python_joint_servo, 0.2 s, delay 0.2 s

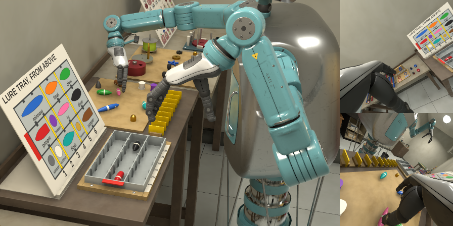R joints 77 53 -78 50 126 -91 -111, 496 -391 57, -3 12 -99, -20 97 13, 48, tips 15 3 125, 15 90 125, 6 44 74. L joints -6 78 77 118 95 -114 18, 309 475 389, 0 0 -100, -100 0 0, 96, tips 15 12 123, 21 -106 124, 4 -106 125. Torso joints 260. Base. Camera 352 1483 900, -2 -89 -45, -100 -1 5
right.servo_j([1.347, 0.929, -1.368, 0.868, 2.203, -1.590, -1.935])
right.gripper.move(0.048)
right.move_thumb(0.015, 0.003, 0.125)
right.move_index(0.015, 0.090, 0.125)
right.move_middle(0.006, 0.044, 0.074)
left.servo_j([-0.101, 1.355, 1.342, 2.065, 1.655, -1.997, 0.312])
left.gripper.move(0.096)
left.move_thumb(0.015, 0.012, 0.123)
left.move_index(0.021, -0.106, 0.124)
left.move_middle(0.004, -0.106, 0.125)
torso.move(0.260)
base.move(0.000, 0.000, 0.000)

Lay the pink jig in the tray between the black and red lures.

right.servo_j([1.391, 0.902, -1.385, 0.787, 2.106, -1.598, -1.963])
right.move_thumb(0.015, 0.003, 0.124)
